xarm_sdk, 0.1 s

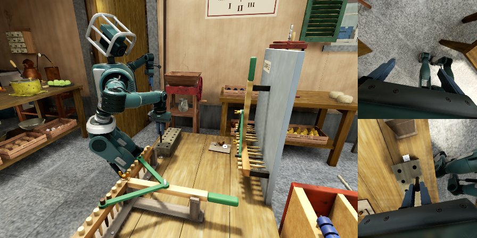R 255 -333 118, -2 1 -100, -85 52 2, 14. L 298 280 278, 0 0 -100, 0 -100 0, 110. Base. Camera 93 -1266 571, 26 89 -37, 96 -28 -1
right.set_servo_cartesian([254.9, -333.1, 118.4, 178.9, -0.2, -121.2])
right.set_gripper_position(108)
left.set_servo_cartesian([298.0, 279.6, 278.4, 180.0, 0.2, 0.1])
left.set_gripper_position(850)
base.move(0.0, 0.0, 0.0)

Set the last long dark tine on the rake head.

right.set_servo_cartesian([254.9, -333.1, 143.4, 179.0, -0.2, -121.3])
right.set_gripper_position(0)
